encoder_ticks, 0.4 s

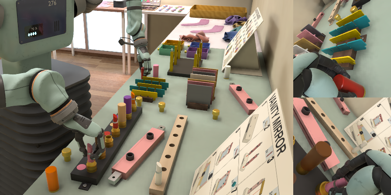R joints 47 66 -54 123 62 -69 66, 458 -188 72, -4 -1 -100, 91 41 -4, 8, tips 13 26 104, 20 48 106, 5 46 104. L joints 41 120 -108 130 75 23 -20, 206 433 40, 0 0 -100, -90 43 0, 22, tips 13 -22 105, 20 -56 105, 5 -57 105. Torso joints 221. Base. Camera 889 -613 513, -48 76 -43, 84 54 1
2585,2802,1429,3443,2755,1261,2804,8,13,26,104,20,48,106,5,46,104,2514,3419,816,3532,2903,2311,1822,22,13,-22,105,20,-56,105,5,-57,105,221,0,0,2048

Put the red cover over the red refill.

2583,2794,1408,3428,2727,1282,2803,0,14,37,101,18,41,103,5,42,102,2514,3421,818,3533,2902,2308,1825,5,14,-34,102,19,-51,104,5,-52,104,220,0,0,2048
